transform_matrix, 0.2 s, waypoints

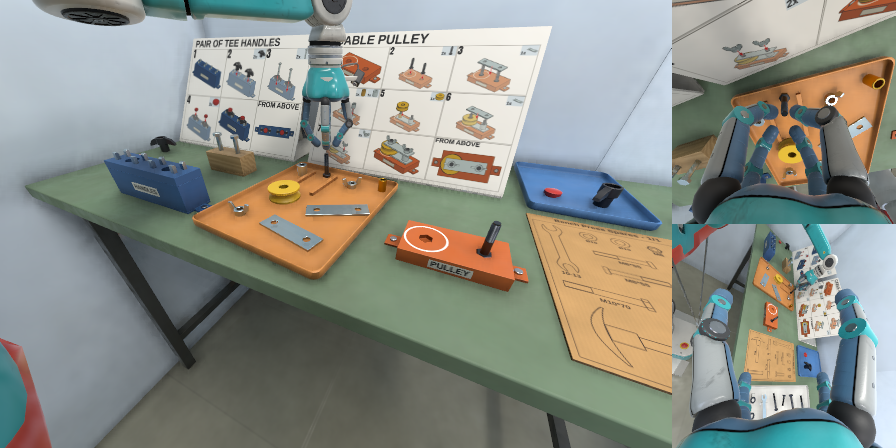R 297 -252 317, 24 88 -40, 97 -24 4, 126, tips 0 -73 123, 72 0 123, 0 72 123, -72 0 123. L 556 359 81, 0 0 -100, 56 -83 -1, 22, tips 0 18 124, 18 0 123, 0 -18 124, -18 0 124. Base. Head 35 34. Camera 149 51 223, 68 48 -56, 57 -82 0
right matrix: 0.059 0.970 0.236 0.297 0.401 -0.239 0.884 -0.252 0.914 0.043 -0.403 0.317; gripper: 0.126; thumb: 0.000 -0.073 0.123; index: 0.072 0.000 0.123; middle: 0.000 0.072 0.123; ring: -0.072 0.000 0.123
left matrix: 0.826 0.564 -0.005 0.556 0.564 -0.826 0.004 0.359 -0.002 -0.006 -1.000 0.081; gripper: 0.022; thumb: 0.000 0.018 0.124; index: 0.018 0.000 0.123; middle: 0.000 -0.018 0.124; ring: -0.018 0.000 0.124
base: 0.000 0.000 0.000
head: 0.611 0.596

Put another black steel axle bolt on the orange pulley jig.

right matrix: 0.058 0.970 0.236 0.297 0.401 -0.239 0.884 -0.252 0.914 0.044 -0.403 0.317
left matrix: 0.821 0.571 -0.006 0.556 0.571 -0.821 0.003 0.358 -0.003 -0.006 -1.000 0.070
